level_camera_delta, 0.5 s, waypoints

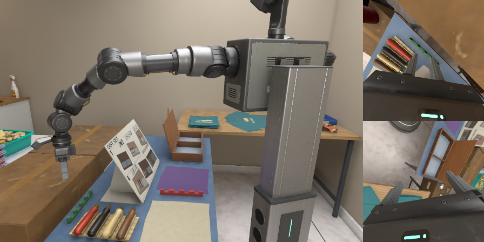R 395 182 1651, -38 89 -25, -74 -45 -50, 110. L -450 453 823, 2 100 -8, -42 8 91, 30. Base. Camera 622, 0 27 96, 100 -1 0

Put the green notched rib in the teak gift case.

R500500500 L495524491494433500500 B500500500
